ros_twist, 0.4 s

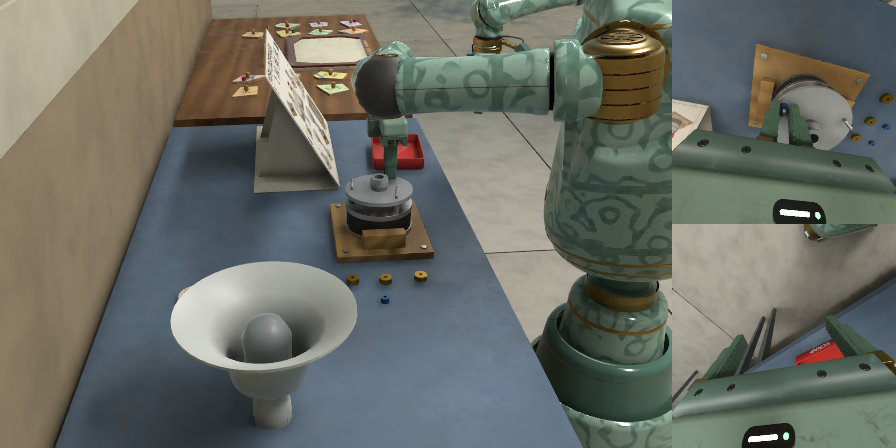R 353 -434 136, 0 0 -100, 0 100 0, 110. L 456 -18 113, 0 0 -100, -43 90 0, 14. Base. Camera 86 1215 688, 32 -82 -47, -93 -36 -1

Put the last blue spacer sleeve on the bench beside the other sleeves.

right_twist: {linear: {x: 0.000, y: 0.000, z: 0.000}, angular: {x: 0.00, y: 0.00, z: 0.00}}
right_gripper: {position: 0.110}
left_twist: {linear: {x: -0.002, y: 0.004, z: 0.097}, angular: {x: 0.00, y: 0.00, z: 0.00}}
left_gripper: {position: 0.000}
cmd_vel: {linear: {x: 0.000, y: 0.000}, angular: {z: 0.000}}
